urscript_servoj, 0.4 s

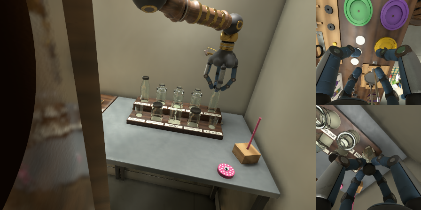R joints -22 67 94 79 -68 -82 41, 725 -449 194, 0 0 -100, -16 -99 0, 31, tips 0 -22 179, 24 0 179, 1 29 180, -27 0 179. L joints 73 59 -104 108 56 -88 85, 574 355 167, 0 0 -100, -71 -71 0, 59, tips 0 39 179, 40 0 179, 0 -39 179, -39 0 179. Torso joints 511. Base. Camera -99 -190 493, 88 3 -47, 7 -99 7
servoj([-0.3903, 1.1668, 1.6345, 1.3733, -1.1813, -1.4370, 0.7090]) # right
rq_move(214) # right
set_thumb([0.000, -0.022, 0.179]) # right
set_index([0.024, 0.000, 0.179]) # right
set_middle([0.001, 0.029, 0.180]) # right
set_ring([-0.027, 0.000, 0.179]) # right
servoj([1.2690, 1.0317, -1.8127, 1.8861, 0.9829, -1.5335, 1.4787]) # left
rq_move(178) # left
set_thumb([0.000, 0.039, 0.179]) # left
set_index([0.040, 0.000, 0.179]) # left
set_middle([0.000, -0.039, 0.179]) # left
set_ring([-0.039, 0.000, 0.179]) # left
set_torso([0.511])
set_base([0.000, 0.000, 0.0000])

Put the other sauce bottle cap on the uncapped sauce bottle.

servoj([-0.3884, 1.1597, 1.6241, 1.3736, -1.1701, -1.4500, 0.5218]) # right
rq_move(235) # right
set_thumb([0.000, -0.016, 0.176]) # right
set_index([0.014, -0.001, 0.175]) # right
set_middle([0.001, 0.017, 0.174]) # right
set_ring([-0.016, 0.001, 0.175]) # right
set_middle([0.000, -0.040, 0.179]) # left
set_ring([-0.040, 0.000, 0.179]) # left
set_base([0.000, 0.000, -0.0003])
